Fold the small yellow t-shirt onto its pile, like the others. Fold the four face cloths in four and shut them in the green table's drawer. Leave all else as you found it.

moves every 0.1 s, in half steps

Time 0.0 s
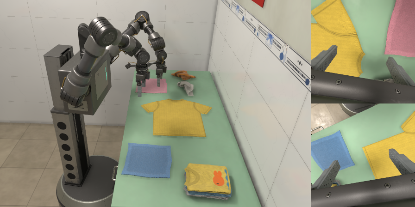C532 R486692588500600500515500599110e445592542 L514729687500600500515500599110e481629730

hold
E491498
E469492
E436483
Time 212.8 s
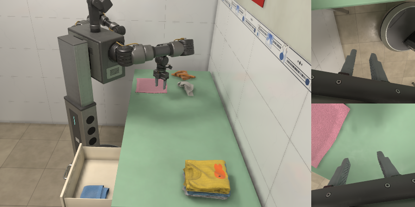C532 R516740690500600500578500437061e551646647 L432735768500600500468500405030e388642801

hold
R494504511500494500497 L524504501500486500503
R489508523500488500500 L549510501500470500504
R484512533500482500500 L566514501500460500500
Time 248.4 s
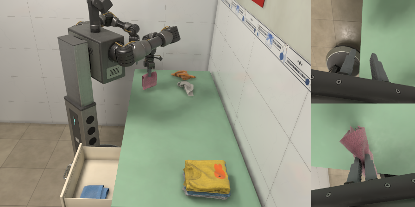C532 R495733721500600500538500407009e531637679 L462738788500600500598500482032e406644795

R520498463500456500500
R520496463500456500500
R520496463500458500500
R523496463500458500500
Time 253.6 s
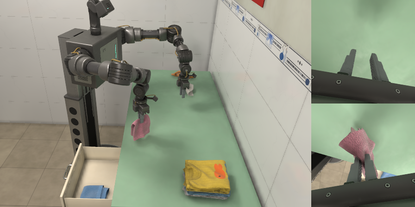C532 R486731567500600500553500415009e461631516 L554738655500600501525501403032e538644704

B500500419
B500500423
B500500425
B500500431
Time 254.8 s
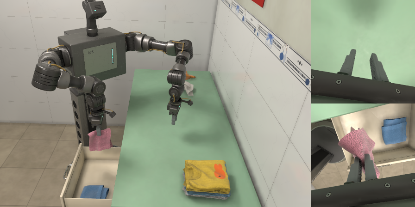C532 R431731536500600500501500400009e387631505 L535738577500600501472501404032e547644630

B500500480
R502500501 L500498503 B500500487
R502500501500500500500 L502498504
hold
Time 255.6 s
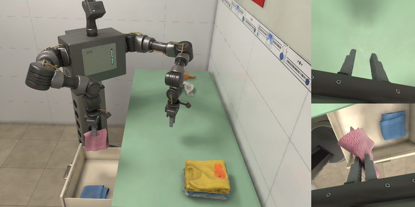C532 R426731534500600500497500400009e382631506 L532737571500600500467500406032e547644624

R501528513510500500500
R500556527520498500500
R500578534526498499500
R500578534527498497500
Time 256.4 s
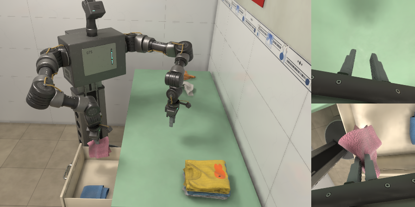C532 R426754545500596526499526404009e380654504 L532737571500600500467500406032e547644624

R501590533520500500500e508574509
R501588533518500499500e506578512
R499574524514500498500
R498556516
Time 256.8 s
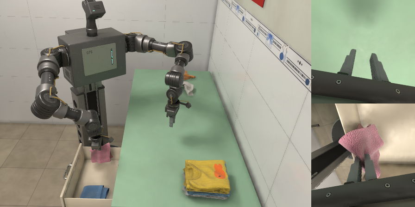C532 R426771551500593538499538407009e381668506 L532737571500600500467500406032e547644624

R500532507
hold
R502500501502500501500
hold
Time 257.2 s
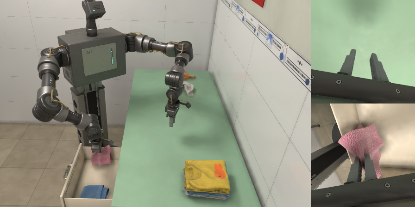C532 R426775552500592538499538408009e382671507 L532737571500600500467500406032e547644624

hold
hold
R500498500501500498500
hold
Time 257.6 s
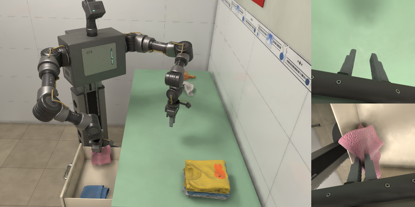C532 R426775552500592539499539408009e382671507 L532738571500600500467500406032e547644624

hold
hold
hold
hold
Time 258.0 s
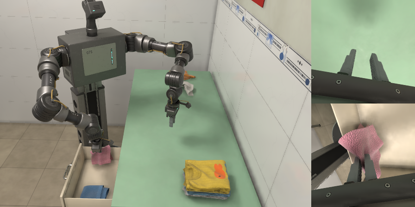C532 R426775552501592539500539408009e382671507 L532737571500600500467500406032e547644624

hold
hold
hold
hold
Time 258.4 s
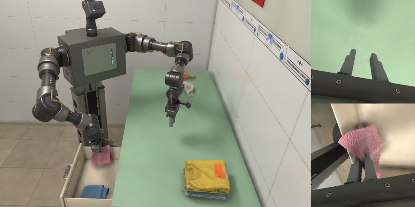C532 R426775552501592539500539408009e382671507 L532737571500600500467500406032e547644624

hold
hold
hold
hold
R498504489502500501500
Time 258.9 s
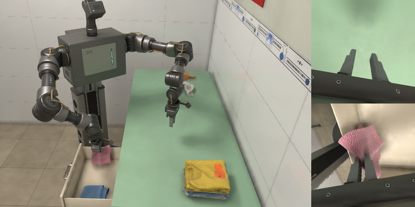C532 R426775552501592539500539408009e382671507 L532737571500600500467500406032e547644624

R499510477503500500500
R500514470504500501500
R501514468
R500512470503500500500
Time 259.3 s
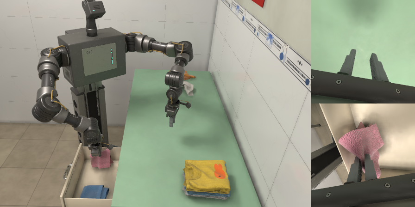C532 R426777546500591541499541409009e381672507 L532737571500600500467501406032e547644624

R500514470503500500500
R499514472
R499514472
R499514472503500500500
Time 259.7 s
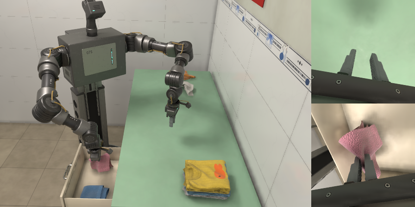C532 R426780541500591541499541409009e381673507 L532737571500600500467500406032e547644624

R499516472
R500518473
R501518476
R501518476503500500500
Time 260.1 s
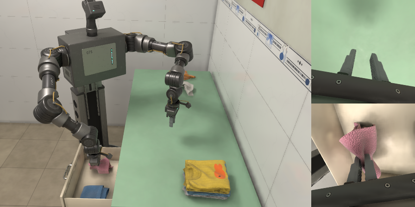C532 R426783536501591542500542409009e382674508 L532737571500600500467500406032e547644624

R499520474
R499520474
R499520474
R501520476
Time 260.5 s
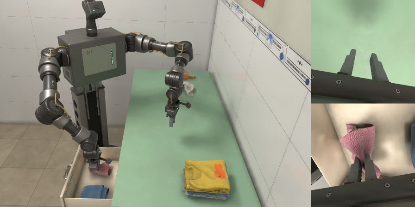C532 R426787531501590543500543410009e383677509 L532737571500600500467500406032e547644624

R501524476497500500500
R499524477494500501500e507524508
R499524477494500501500e500524510
R499524482493500500500e502520507
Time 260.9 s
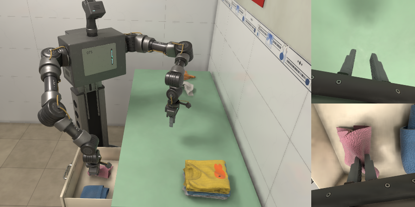C532 R426792526500591541499541409009e385681510 L532737571500600500467500406032e547644624

R501524486491500498500
R500524490490500500500
R500520490490500500500
R500514493
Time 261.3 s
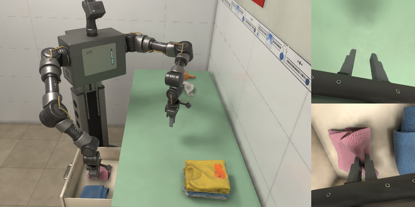C532 R426796524500594535500535406009e386683511 L532737571500600500467500406032e547644624

R500506497496500499500
hold
hold
hold
R501500496496500502510
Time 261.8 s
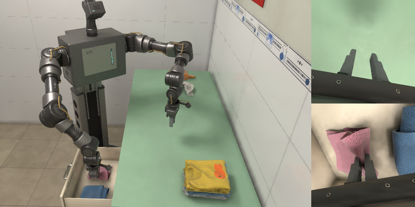C532 R426796524501594534500534406009e386683511 L532737571500600500467500406032e547644624

R500500493492500501514
R500498490490500500500
R500498490488500499512
R501498488488500499500
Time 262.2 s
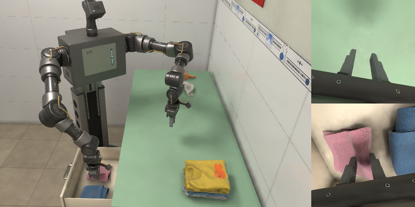C532 R426796522500596529499529404035e385682511 L532737571500600500467500406032e547644624

R501500488488500499500
R506498489487500501500
R514496491487500501500
R520494490484500501500
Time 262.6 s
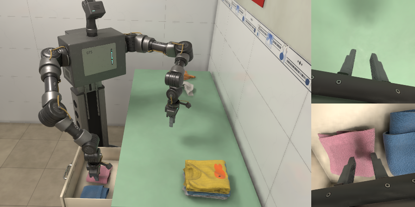C532 R427796520500598521499521402035e386681511 L532737571500600500467501406032e547644624

R520496490484500501500
R515494486486500499500
R510492483490500500500
R509490482493500500500
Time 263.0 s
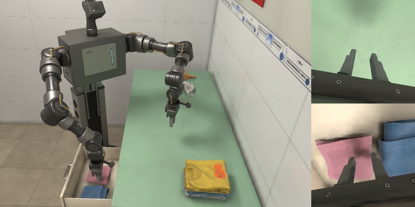C532 R430795518500599513500513401035e388680511 L532738571500600500467500406032e547644624

R506486485492500501500e501492498
R503466500490500500500e490480490
R498442516490500500503
R495428526491500498500
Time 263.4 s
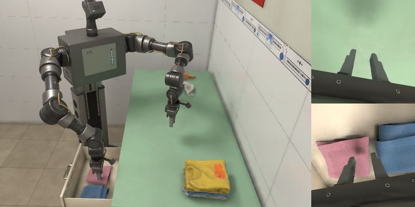C532 R431789517500600506499506400038e387676509 L532738571500600500467501406032e547644624

R494426528493500500503
R494426528492500501500
R495430526492500501500
R497454518
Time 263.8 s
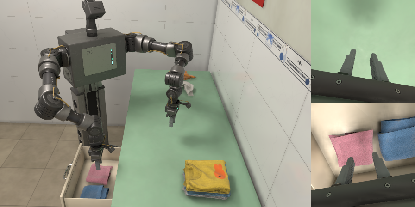C532 R430775522501600501499501400041e384667506 L532737571500600500467501406032e547644624

hold
R499498502
hold
hold
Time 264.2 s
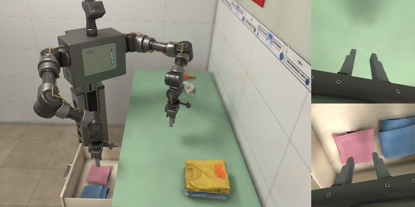C532 R430772523500600500499500400041e384666506 L532737571500600500467501406032e547644624

R500502510502514501500
R500504520502528501503
R498506526502538501500
R498508526502540501506
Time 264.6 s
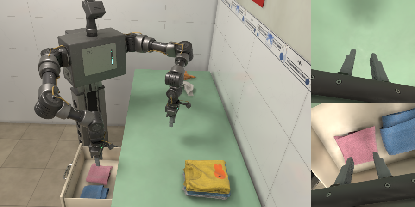C532 R430773526500600501485501401043e385667506 L532737571500600500467500406032e547644624

R500508527502540501500
R500508527502540501500
R500506527500540500500
R500506527502540501504
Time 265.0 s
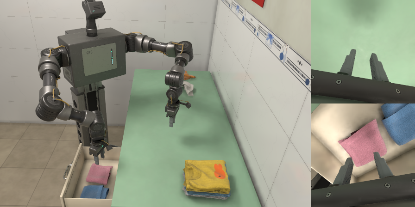C532 R430775531500600502459501409047e385671507 L532737571500600500467500406032e547644624

R500506527502538501500
R500508527502538501500
R500508527503540500500
R498508526503540500500e502512504
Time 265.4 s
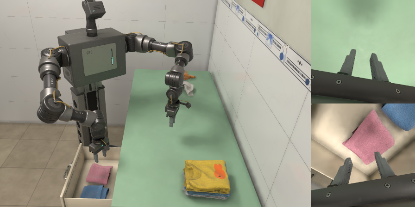C532 R430776536500600503437502422051e385675508 L532737571500600500467500406032e547644624

R497512520502540501500e504514505
R501516516500538503500
R501520513500538503500
R500520510502536501500
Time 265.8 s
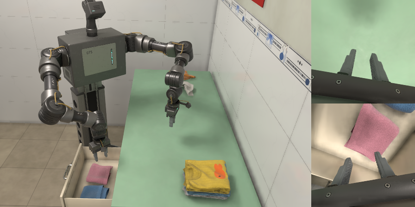C532 R430779540500600504419502441051e386678509 L532737571500600500467500406032e547644624

R497520510502536501500
R498520509502538501500
R499520512500538503500
R502520511500538503500
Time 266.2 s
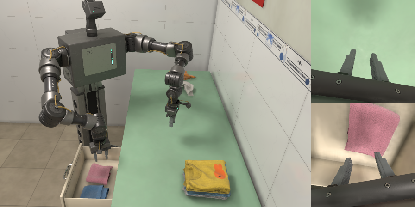C532 R429783542500600505407501462051e385682511 L532737571500600500467500406032e547644624

R501520513502536501500
R499520512502536501500
R497520510502536501500
R500520510500538503500
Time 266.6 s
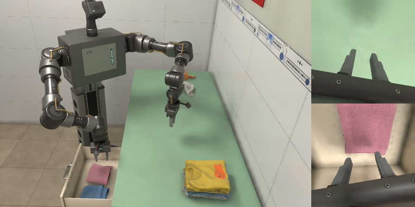C532 R429787544500600506401501486051e384687512 L532737571500600500467500406032e547644624

R500520510502538501500
R499522512502536501500
R500524507502524501500
R499528504
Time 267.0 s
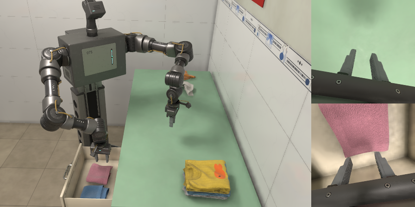C532 R429791546500600507400499508051e383691514 L532737571500600500467500406032e547644624

R500528500
R499528502
R500518500
hold
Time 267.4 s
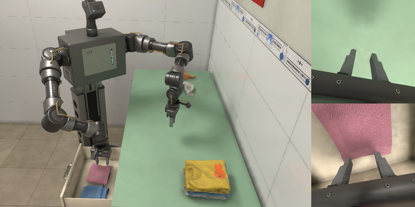C532 R429795546500600507400499509051e383694516 L532738571500600500467500406032e547644624

hold
R500500500
hold
R500504500
R500510500498500499500
R500516500e506504505
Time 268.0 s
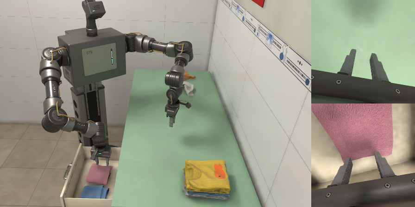C532 R429796546500600507400499509051e383695516 L532737571500600500467500406032e547644624

R500518500497500500500
R500518500
R500520500
R498516499498500499500
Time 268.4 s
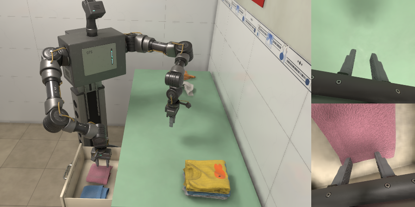C532 R429800546500600506400499509051e385696517 L532738571500600500467500406032e547644624

hold
hold
hold
R500500500500500500494
hold
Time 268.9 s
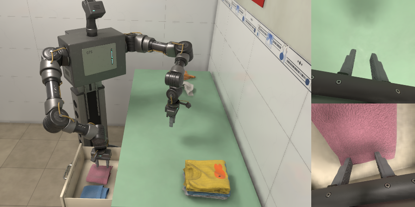C532 R429801545500600505400500509051e384697518 L532737571500600500467500406032e547644624

hold
hold
R500500500500500500493
hold
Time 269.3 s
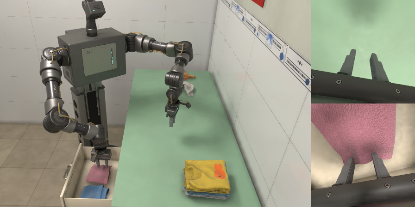C532 R429801545500600505400500509038e384697518 L532737571500600500467500406032e547644624

R500500500500500500497
hold
R500500500500500500495
hold
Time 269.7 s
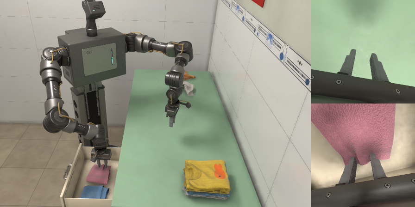C532 R429801545500600505400500509030e384697518 L532737571500600500467500406032e547644624

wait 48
R500502500500500500493
hold
R502502501500500500493
R502500501500500500497
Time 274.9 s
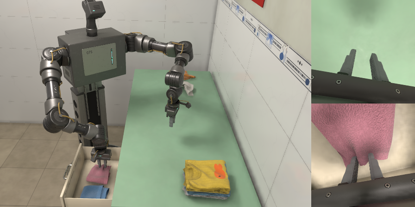C532 R429801545500600505400500509023e384697518 L532737571500600500467500406032e547644624

hold
hold
R500500500500500500494
hold
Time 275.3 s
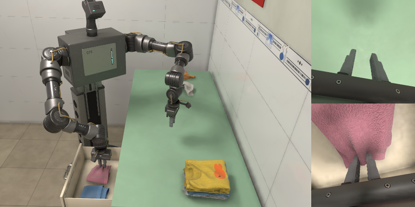C532 R429801545500600505400500509015e385697518 L532737571500600500467500406032e547644624

R500500500500500500493
hold
R499500502500500500494
R499500502500500500494
